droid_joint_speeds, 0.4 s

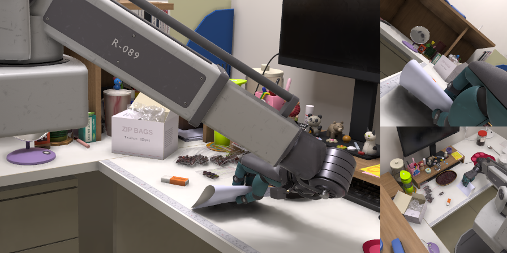R joints 32 59 127 53 -110 -132, 456 -76 787, -7 56 -82, -6 82 57, 0, tips 15 37 122, 21 53 121, 4 50 123, -12 47 119, -28 50 106. Torso joints 696. Camera -220 -872 1189, 55 80 -25, 83 -56 4

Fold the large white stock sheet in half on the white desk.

[-0.09, 0.10, -0.073, -0.40, 0.43, 0.03, 0.90, 0.001, -0.016, 0.005, 0.003, 0.020, 0.004, 0.000, 0.019, 0.005, -0.003, 0.023, 0.005, -0.005, 0.018, 0.001, 0.000]
